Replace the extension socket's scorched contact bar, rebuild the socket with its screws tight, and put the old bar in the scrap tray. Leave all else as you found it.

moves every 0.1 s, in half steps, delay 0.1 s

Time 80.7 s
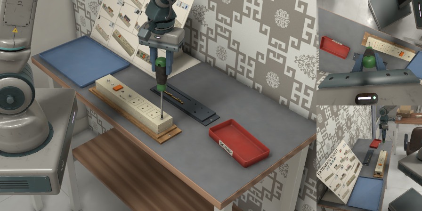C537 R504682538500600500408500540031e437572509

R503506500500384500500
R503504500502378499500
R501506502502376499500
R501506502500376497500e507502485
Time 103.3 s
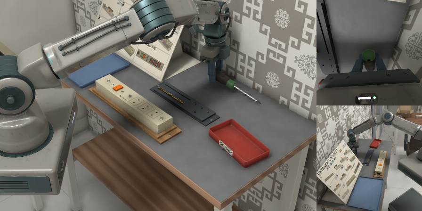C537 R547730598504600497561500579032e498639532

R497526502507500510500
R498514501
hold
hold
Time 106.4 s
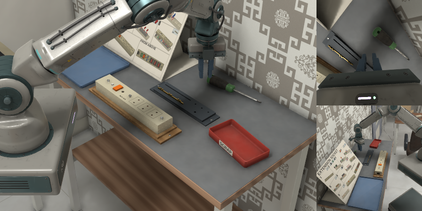C537 R536718583501600500599500487016e490613519

R461500442500612503500
R461500442501610502500
R460500443500610500500
R458498444500612500500
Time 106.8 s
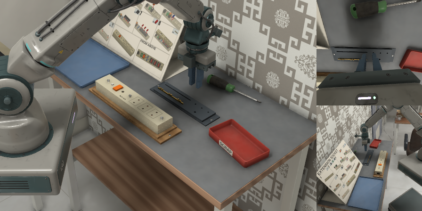C537 R528718572500600500567500426016e484604518

R460500443498612501500
R461500442498610501500e461462501
R462500443500610500500
R460500443500612500500
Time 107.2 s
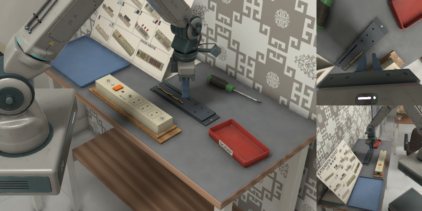C537 R520718560500600500493500400016e475595519

R460500443500612500500
R461500445500610500500
R461500445500608500500
R462500446501606502500
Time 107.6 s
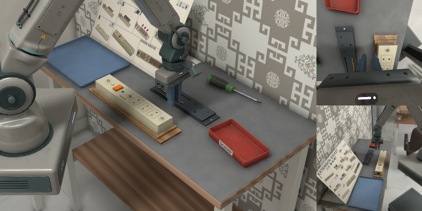C537 R511718549500600500423500436016e466588520

R469500453501590502500
R477502465498566501500
R486506480498536501500
R494510495
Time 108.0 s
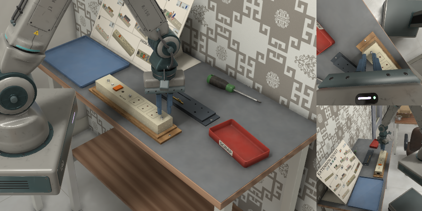C537 R504718539500600500400500495016e460584521

R499508498500502500500
hold
hold
hold
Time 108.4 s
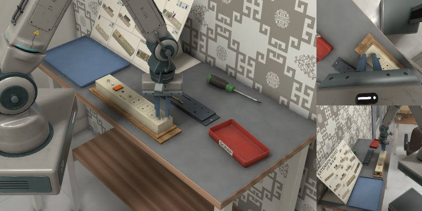C537 R503719538500600500400500501016e460585522

R500506500
R497512500
R497514500
R497512500
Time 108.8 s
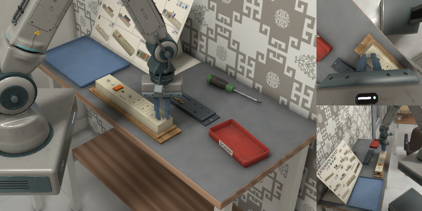C537 R503721538500600500400500501016e461585522

hold
hold
hold
R500500500500500500484
hold
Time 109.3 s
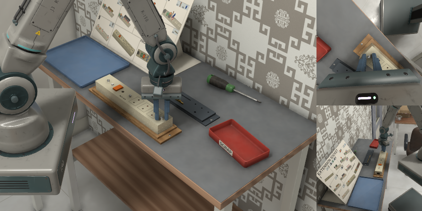C537 R503722538500600500400500501016e462586523

hold
hold
R500500500500474500500
R502500499500428500500
